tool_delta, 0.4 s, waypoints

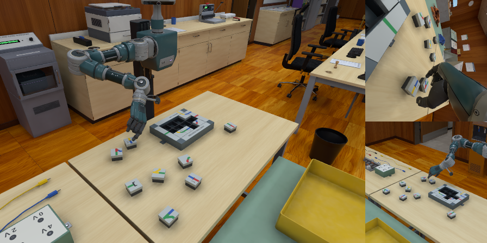R -205 595 844, -51 81 -30, 50 -1 -87, 40, tips 15 9 125, 15 84 126, 6 44 74, -10 40 66, -22 39 59. Base. Camera 1515, 2 53 85, 100 -4 0

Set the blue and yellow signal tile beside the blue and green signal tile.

R511497526504499503501t500500500i500500500m500500500r500500500l500500499 B500500500
